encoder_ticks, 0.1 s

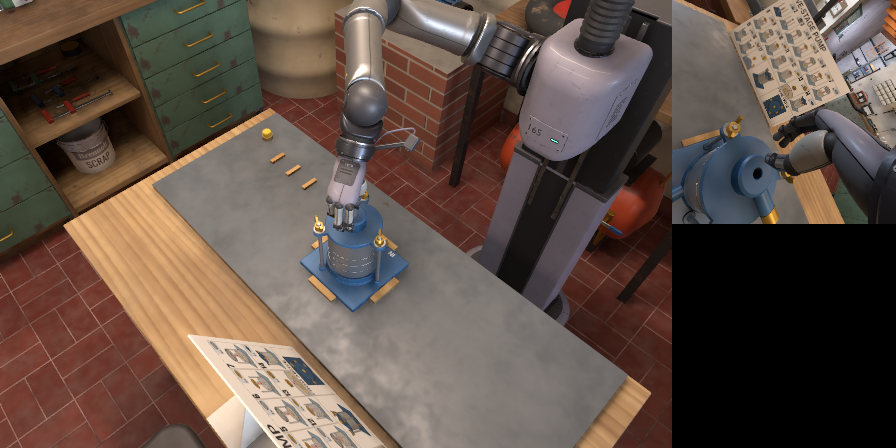R joints 122 50 65 101 -87 -54 29, 550 -115 1064, -1 -1 -100, 92 40 -1, 17, tips 13 24 105, 20 54 105, 6 54 105, -8 33 55. Torso joints 782. Base. Camera 937 292 1755, -41 -47 -78, -73 68 -3
3438,2612,2782,3201,1057,1438,2377,17,13,24,105,20,54,105,6,54,105,-8,33,55,782,0,0,2048

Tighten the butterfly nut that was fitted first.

3314,2612,2914,3099,1339,1396,1780,18,14,24,104,19,54,105,6,54,105,-8,34,55,782,0,0,2048
